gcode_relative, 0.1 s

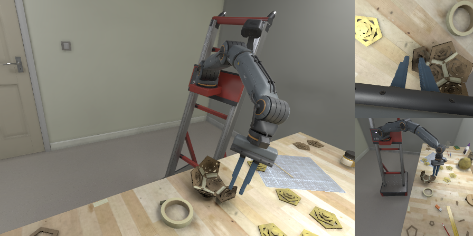R 590 604 67, 24 -6 -97, 32 -94 13, 24. Camera 1121 815 521, -66 -64 -39, -72 69 8

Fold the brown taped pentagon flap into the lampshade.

G91 G1 X0.6 Y0.0 Z-2.3
